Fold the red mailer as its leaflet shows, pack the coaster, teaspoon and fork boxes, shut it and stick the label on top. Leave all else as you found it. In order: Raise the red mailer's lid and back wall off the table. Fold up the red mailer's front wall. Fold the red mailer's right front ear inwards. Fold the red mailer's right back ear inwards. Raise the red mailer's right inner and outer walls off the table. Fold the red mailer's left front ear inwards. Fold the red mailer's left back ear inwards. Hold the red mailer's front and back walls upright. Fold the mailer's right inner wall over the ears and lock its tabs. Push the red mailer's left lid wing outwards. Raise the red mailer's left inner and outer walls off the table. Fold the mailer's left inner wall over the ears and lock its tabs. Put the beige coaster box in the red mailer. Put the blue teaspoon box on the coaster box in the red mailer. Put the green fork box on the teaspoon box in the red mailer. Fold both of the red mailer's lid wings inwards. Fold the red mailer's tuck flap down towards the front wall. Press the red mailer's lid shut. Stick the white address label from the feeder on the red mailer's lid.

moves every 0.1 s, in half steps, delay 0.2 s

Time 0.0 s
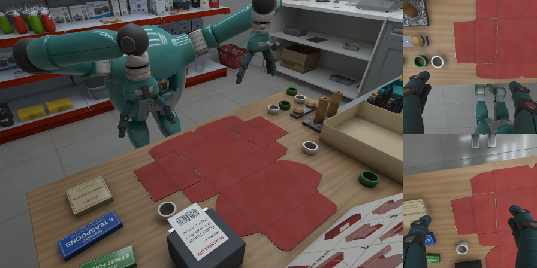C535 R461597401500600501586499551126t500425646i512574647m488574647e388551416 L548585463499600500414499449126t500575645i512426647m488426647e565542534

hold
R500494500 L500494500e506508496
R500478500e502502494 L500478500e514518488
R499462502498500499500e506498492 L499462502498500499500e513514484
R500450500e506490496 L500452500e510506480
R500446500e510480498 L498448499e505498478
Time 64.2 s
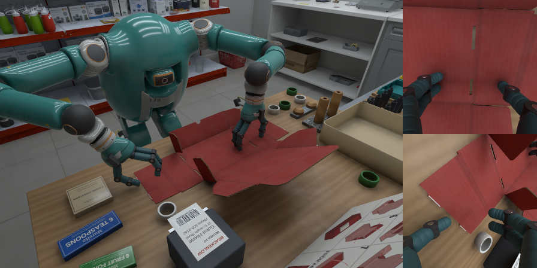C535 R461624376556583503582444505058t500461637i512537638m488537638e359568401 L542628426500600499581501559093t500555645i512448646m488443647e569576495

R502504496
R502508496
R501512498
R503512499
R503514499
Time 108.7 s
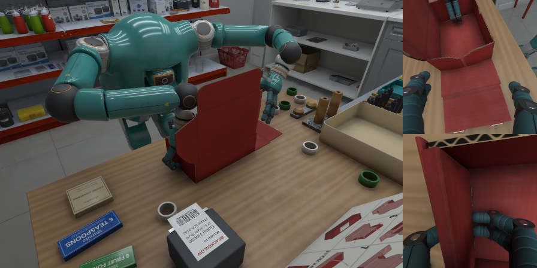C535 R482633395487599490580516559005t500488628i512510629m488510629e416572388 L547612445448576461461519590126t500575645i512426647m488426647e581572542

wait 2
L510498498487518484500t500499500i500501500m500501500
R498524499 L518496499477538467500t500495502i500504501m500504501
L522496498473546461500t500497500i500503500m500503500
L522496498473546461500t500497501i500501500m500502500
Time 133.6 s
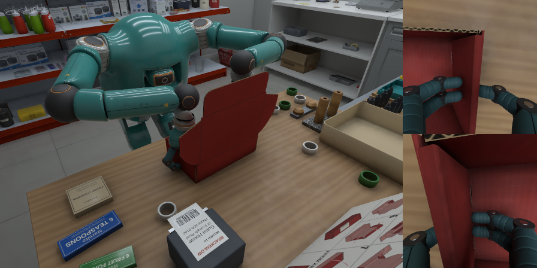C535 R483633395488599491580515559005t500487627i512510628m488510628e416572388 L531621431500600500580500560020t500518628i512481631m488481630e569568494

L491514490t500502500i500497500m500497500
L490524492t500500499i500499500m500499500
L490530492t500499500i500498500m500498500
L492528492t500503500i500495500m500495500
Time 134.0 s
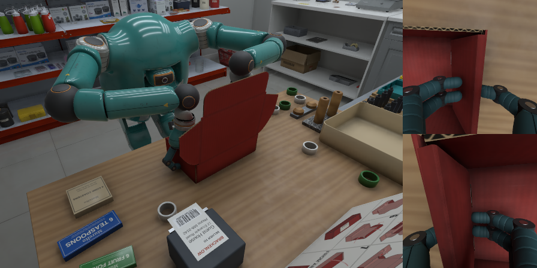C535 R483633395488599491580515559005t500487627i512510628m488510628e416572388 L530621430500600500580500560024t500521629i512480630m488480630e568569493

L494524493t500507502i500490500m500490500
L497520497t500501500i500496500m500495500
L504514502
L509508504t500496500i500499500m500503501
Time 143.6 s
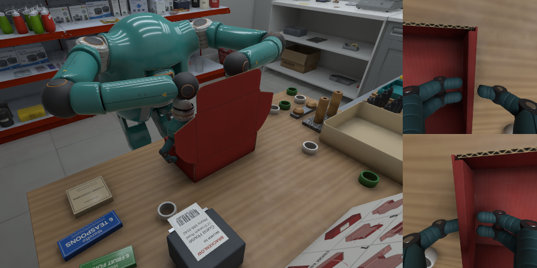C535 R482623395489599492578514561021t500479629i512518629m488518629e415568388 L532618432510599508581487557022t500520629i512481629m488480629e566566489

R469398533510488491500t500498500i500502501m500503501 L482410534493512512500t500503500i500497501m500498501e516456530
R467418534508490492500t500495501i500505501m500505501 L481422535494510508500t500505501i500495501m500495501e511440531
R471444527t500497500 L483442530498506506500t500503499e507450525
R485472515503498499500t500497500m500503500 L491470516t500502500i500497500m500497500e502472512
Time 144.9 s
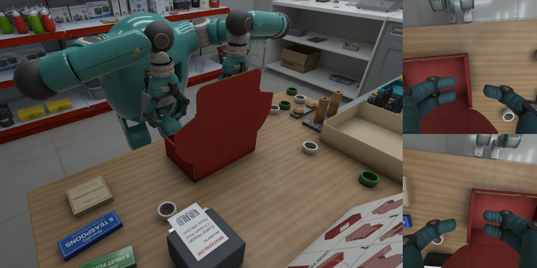C535 R475596403499600500571501570039t500471629i512527631m488528631e405556388 L527595440500600500588500548040t500529630i512472631m488472631e570552498

Lt500502502i500498502m500498502
Lt500511510i500489510m500489510
Lt500524516i500472516m500472516
Lt500537514i500466514m500466514
Lt500534506i500471506m500471506
hold
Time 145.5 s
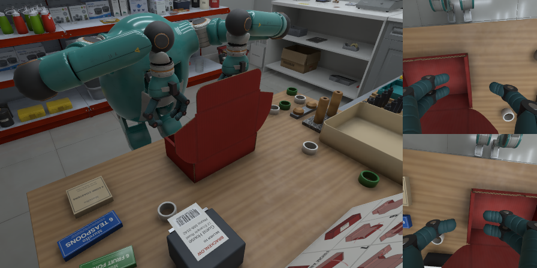C535 R475596403498600500571501570039t500471629i512527631m488528631e405556388 L527595440500600500588500548077t500546643i512452645m488452644e570552498

Lt500509498i500490499m500490499
hold
hold
Rt500498502i500502502m500502502
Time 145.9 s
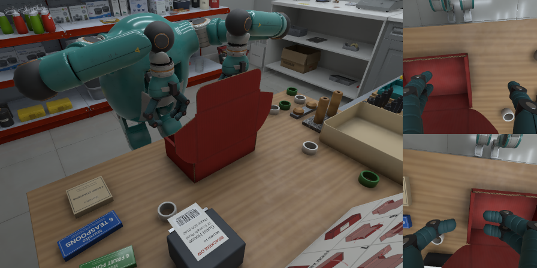C535 R475596403498600500571501570039t500471629i512527631m488528631e405556388 L527595440500600500588500548126t500574646i512428647m488428647e570552498

Rt500492509i500512510m500512510
Rt500472517i500529516m500528516
Rt500465514i500535513m500534513
Rt500468506i500529506m500529506
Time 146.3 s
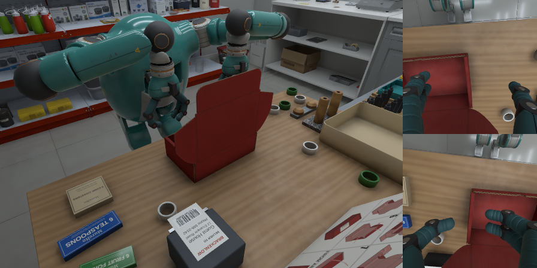C535 R475596403498600500571501570052t500465636i512535638m488535638e405556388 L527595440500600500588500548126t500575645i512426647m488426647e570552498

Rt500481500
Rt500489499i500510499m500510499
Rt500495499
hold
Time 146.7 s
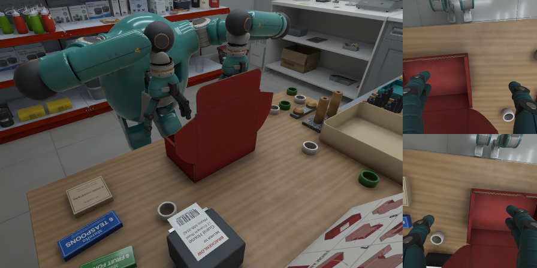C535 R475596403498600500571501570124t500428646i512569647m488570647e405556388 L527595440500600500588500548126t500575645i512426647m488426647e570552498

R500494500 L500494500
R500480500e504494502 L499480502498500499500e497504497
R500462500498500499500e505486504 L497462501e495498496
R502448501e506478507 L500448500498500499500e491484496
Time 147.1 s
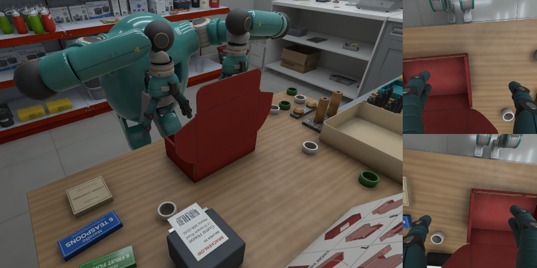C535 R475595403498600500571501570126t500425646i512574646m488574647e405556388 L527594440500600500588500548126t500575645i512426647m488426647e570552498

R499444502498500499500e507472509 L500444500e488476497
R499446502e502464512 L500446500498500499500e488468504
R499452502e501462513 L499452502e487464505
R500458500e500464515 L500458500e486466507
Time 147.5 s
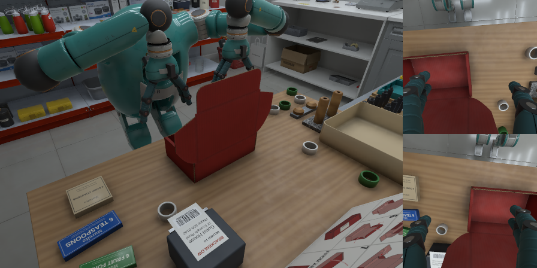C535 R475583403500600499571501570126t500425645i512574646m488574647e406551389 L527582440501600499588500548126t500575645i512426647m488426647e568548497

R501462498e498466516 L500464500e484468508
R500470500e499470519 L500472500e481472509
R501488498502500501500e498480521 L501486498502500501500e480482511
R501506498504500502500e501500513 L501504498504500502500e486502503
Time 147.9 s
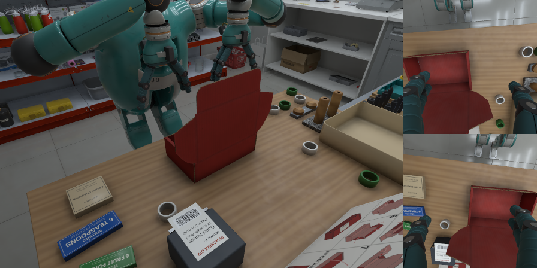C535 R475573403500600499571501570126t500425645i512574646m488574647e406542393 L527572440501600498588500548126t500575645i512426647m488426647e565541499

L501510498
R500508500
hold
hold
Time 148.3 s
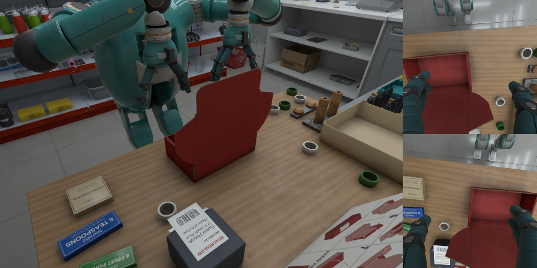C535 R475575403498600501571500570126t500425645i512574646m488574647e406541395 L527574440500600501588500548126t500575645i512426647m488426647e562540500

R500496500 B500499502
B503495512
B507487530
B511481546
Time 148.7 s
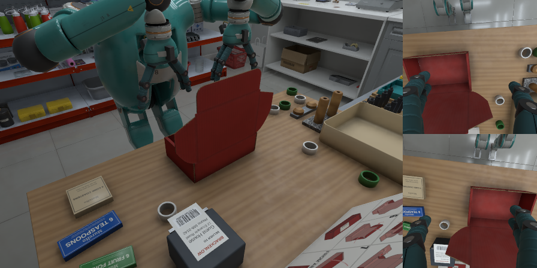C535 R475574403499600500571501570126t500425645i512574646m488574647e406541395 L527573440500600500587500548126t500575645i512426647m488426647e562540500

B513478553
L499500497 B512479550
B509484537
B504492518
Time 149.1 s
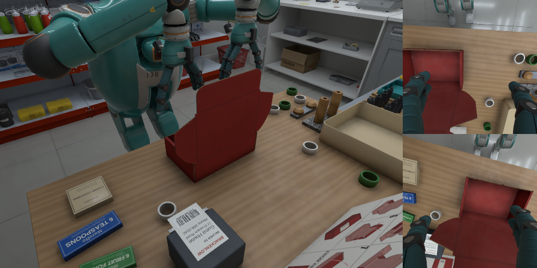C535 R487574400499600500561500579126t500425645i512574646m488574647e418541385 L533573444500600500580500560126t500575645i512426647m488426647e560540508

hold
hold
hold
hold
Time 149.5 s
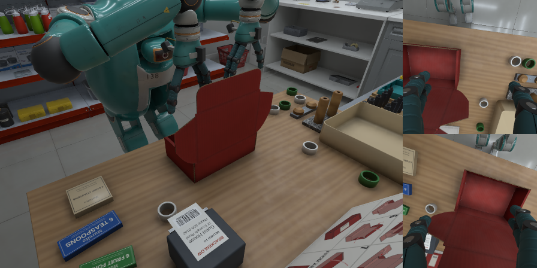C535 R491574400499600500557501582126t500425645i512574646m488574647e426541379 L535573446500600500577500564126t500575645i512426647m488426647e559540511

hold
hold
hold
R473514487500504500500e463488491 L502506505500502500500t500498500i500501500m500501500
R444528473500508500500t500501500i500499500m500499500e424476484 L504514510500506500500t500494502i500504501m500504501e506496516
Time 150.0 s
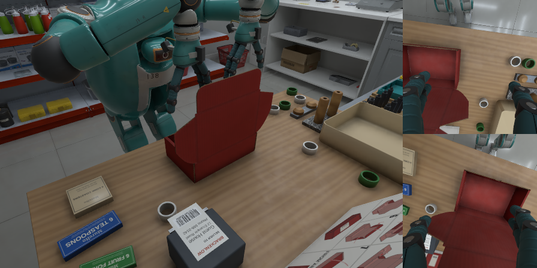C535 R491574400499600500557500582126t500425645i512574646m488574647e425541379 L535573446500600500577500564126t500575645i512426647m488426647e559540511

R433532468500510500500e409470484 L503516514500506500500t500497500i500503500m500503500e509492521
R435530469501508498500e415480491 L501516513500506500500t500496500i500504500m500504500e507492520
R435528469501508498500e419494497 L505516513500506500500t500497499i500503499m500503499e507494520
R435530469500510500500t500501500i500499500m500499500e422500500 L505516513500506500500t500497499i500503499m500504499e505494519
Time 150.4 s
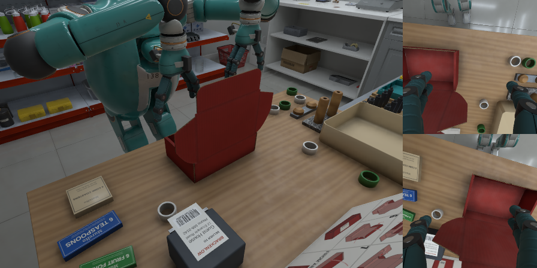C535 R482579395499600500561501579126t500426646i512573647m488573647e413537377 L536575448500600500579500561125t500571646i512429647m488429647e560539514

R435532469500510500500e425500504 L503516514500506500500t500497500i500504500m500504500e508494518
R436530467500508500500e425496508 L504514512500506500500t500497500i500504500m500505500e506494518
R435530469500508500500 L505516515500506500500t500497500i500505500m500505500e505502515
R437528469500510500500t500501500i500499500m500499500 L504514512500506500500t500497500i500504500m500505500e504504517
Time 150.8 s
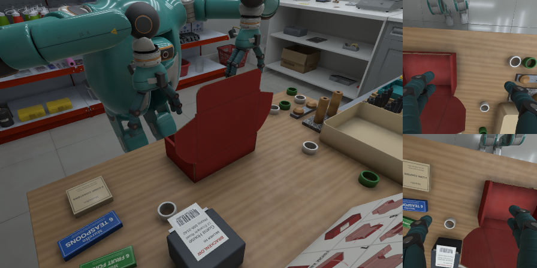C535 R468585388500600500566500575126t500427646i512572647m488572647e395536376 L537578450500600500582500558116t500567645i512434647m488434647e561538518

R435534469502510501500m500499500 L503518514502506501500t500497500i500504500m500505500
R436530467500510500500 L504514512500506500500t500494500i500504500m500505500
R435530469500508500500 L504516512500506500500t500497500i500504500m500505500
R437530469500508500500t500501500 L504516512500506500500t500494500i500504500m500505500
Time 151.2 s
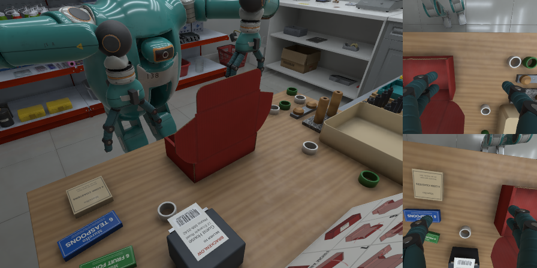C535 R454592382500600500571500570126t500428646i512571647m488570647e379534380 L538582454500600500584499554106t500563646i512439647m488440647e562538522

R435530469500510500500i500499500 L505516513500506500500t500498500i500504500m500505500
R436532467500510500500 L505516513500506500500t500494500i500504500m500505500
R436532467500508500500 L503516514500506500500t500498500i500505500m500504500
R437530469498508499500 L504516512500506500500t500494500i500505500m500505500
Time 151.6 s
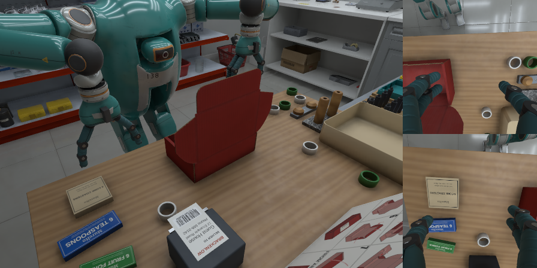C535 R439599375500600501576500565124t500429646i512571647m488570647e366529385 L539586456500600500587500550095t500557646i512444647m488446647e563540525

R437530469498510499500t500504501i500497501m500497501 L504512510500506500500t500498500i500505500
R441528471500510500500t500499500i500501500m500501500 L503508508500504500500t500497500i500504500
R462516482t500500499i500500499m500499500 L500506504t500498500i500503500m500501500
R487504495t500499499i500501499 Lt500497500
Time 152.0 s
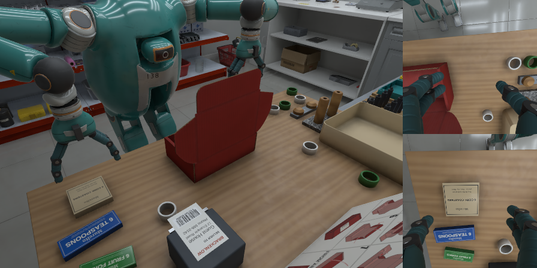C535 R426606368500600500580500560123t500430646i512569647m488570647e358523391 L539589459500600500589500546085t500552646i512449647m488452647e564542528

R500500500 Lt500496500i500504500m500504500
Lt500491500i500508500m500508500
Lt500499500i500501500m500501500
Li500497500m500497500
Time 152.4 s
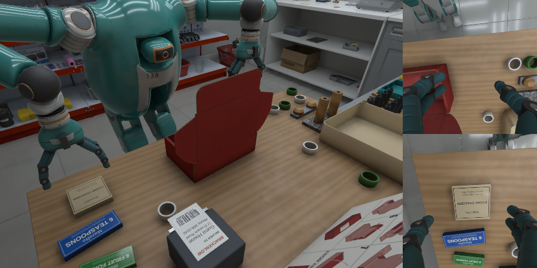C535 R421608366500600500581500558122t500430645i512569646m488569647e357522393 L539590460500600500589500545080t500550646i512453647m488453647e564542529

L500498500
hold
Li500499500
hold
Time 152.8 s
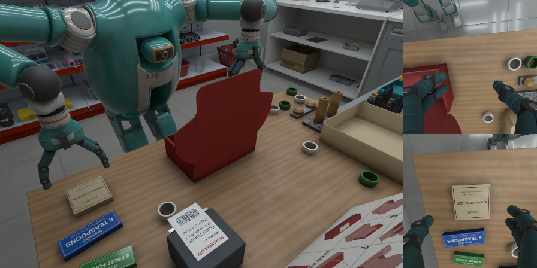C535 R421608366500600500581500558122t500430645i512570646m488569647e357522393 L539589460500600500589500545077t500548646i512453647m488454647e564542529

hold
R499524502t500503501i500498501m500499500
R498546504t500507502i500495502m500496501
R499556502t500502501i500498501m500501500
R499554502t500504501i500496501m500497501
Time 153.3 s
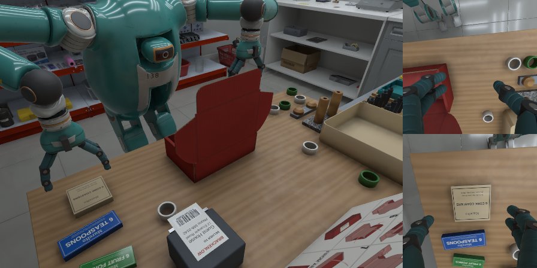C535 R421611366500600500581500558120t500431646i512569647m488568647e357522393 L539589460500600500589500545079t500548646i512453647m488453647e564542529

R501554503t500500499i500499499m500499499
R502552501t500501500i500501500m500499500
R500544500t500505501i500497501m500496501
R498534499t500499500i500501500m500501500
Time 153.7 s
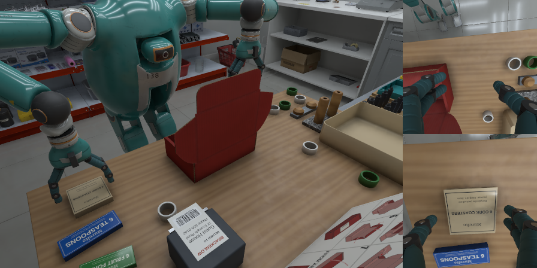C535 R421623366500600500581500558113t500435646i512565647m488566647e359528390 L539589460500600500589500545079t500548646i512453647m488453647e564542529

R500518500t500504500i500496500m500496500
Rt500508501i500493501m500493501
Rt500498499i500501499m500500499
Rt500499499i500501499m500501499
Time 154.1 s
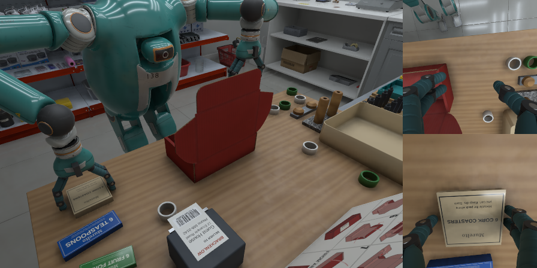C535 R421629366500600500581500558108t500438647i512563648m488563648e360533388 L539589460500600500589500545079t500548646i512452647m488453647e564542529

Rt500503500i500498500m500498500
Rt500512501i500492501m500492501
Rt500503499i500497499m500497499
Rt500500499i500499499m500498499
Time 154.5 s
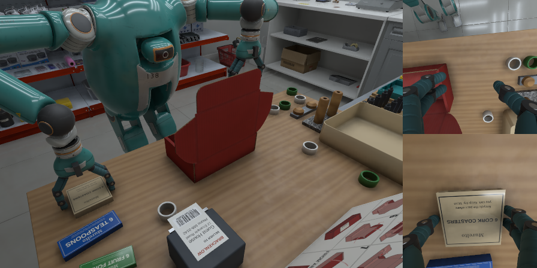C535 R421629366500600500581500558103t500441647i512561648m488561647e360533388 L539589460500600500589500545079t500548646i512452647m488453647e564542529

Rt500497499i500502499m500502499
Rt500506501i500496501m500495501
Rt500513500i500490501m500490501
Rt500514500i500489501m500489501
Rm500490501
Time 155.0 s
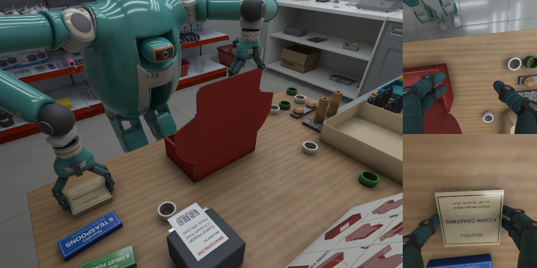C535 R421629366500600500581500558097t500444646i512558647m488558647e360533388 L539589460500600500589500545079t500548646i512452647m488453647e564542529

Ri500490501m500489501
Ri500490500
hold
Rt500512500
hold
R497492501
R497452503
